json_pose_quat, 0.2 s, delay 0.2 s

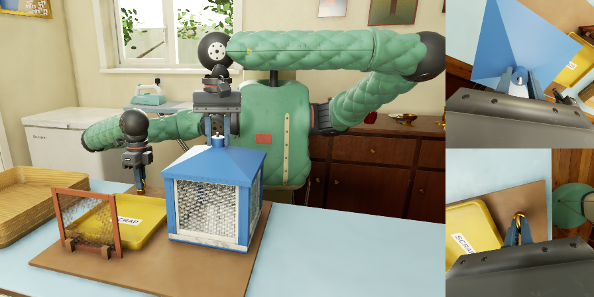R 438 -473 43, 0 0 -100, -97 24 0, 7. L 628 -204 249, 0 0 -100, 0 -100 0, 31. Camera 1340 -159 455, -95 -4 -30, -4 100 -1
{"right": {"position": [0.438, -0.473, 0.043], "rotation": [0.001, -0.617, 0.787, 0.001], "gripper": 0.007}, "left": {"position": [0.628, -0.204, 0.249], "rotation": [0.001, -1.000, 0.000, 0.002], "gripper": 0.031}}

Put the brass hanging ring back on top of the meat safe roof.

{"right": {"position": [0.438, -0.473, 0.104], "rotation": [0.001, -0.630, 0.777, 0.002], "gripper": 0.000}, "left": {"position": [0.629, -0.204, 0.249], "gripper": 0.056}}
